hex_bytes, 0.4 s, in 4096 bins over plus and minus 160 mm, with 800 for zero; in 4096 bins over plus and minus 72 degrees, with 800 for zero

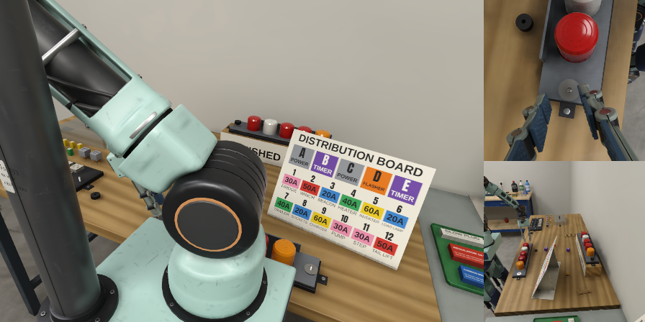R -187 493 611, 37 93 0, 3 -1 -100, 38. Base. Camera 558, 4 49 87, 100 -8 0

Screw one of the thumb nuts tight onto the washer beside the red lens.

4A262C6588D671D53FB8D800800800
